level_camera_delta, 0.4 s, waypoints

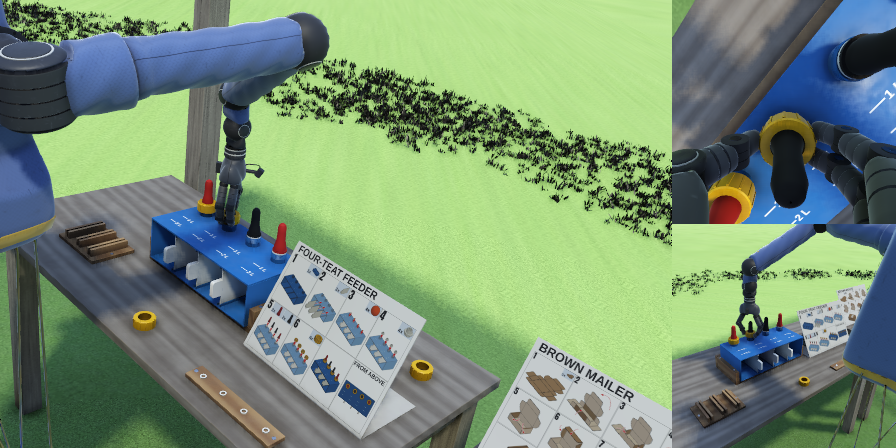R -179 900 1875, 0 100 -1, -13 0 -99, 47, tips 0 -34 176, 15 37 178, -15 34 178. Base. Camera 1093, 6 43 90, 99 -14 0

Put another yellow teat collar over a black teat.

R502502500501569500486t500516496i500487497m500486497 B500500500
